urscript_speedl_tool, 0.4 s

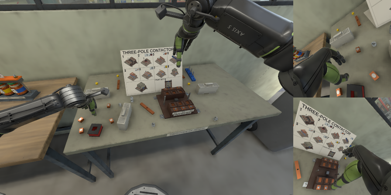R 133 209 465, 0 100 0, 9 0 100, 96, tips 15 -12 123, 21 106 124, 4 106 125, -13 107 122, -28 104 102. L -277 450 368, 0 100 0, 41 0 -91, 34, tips 15 -22 125, 24 -71 126, 6 -71 125, -10 -40 66, -21 -39 60. Base. Camera 535, 0 70 72, 100 0 0

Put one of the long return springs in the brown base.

speedl(in_tool([0.000, -0.001, 0.000, 0.00, 0.00, 0.00]), a=5) # right
rq_move(0) # right
set_thumb([0.000, 0.000, 0.000]) # right
set_index([0.000, 0.000, 0.000]) # right
set_middle([0.000, 0.000, 0.000]) # right
set_ring([0.000, 0.000, 0.000]) # right
set_little([0.000, 0.000, 0.000]) # right
speedl(in_tool([-0.010, -0.038, -0.003, 0.00, 0.00, -0.17]), a=5) # left
rq_move(170) # left
set_thumb([0.000, -0.007, 0.000]) # left
set_index([0.000, 0.000, -0.001]) # left
set_middle([0.000, 0.002, 0.000]) # left
set_ring([0.000, -0.002, -0.001]) # left
set_little([0.000, 0.000, 0.000]) # left
set_base([0.000, 0.000, 0.000])
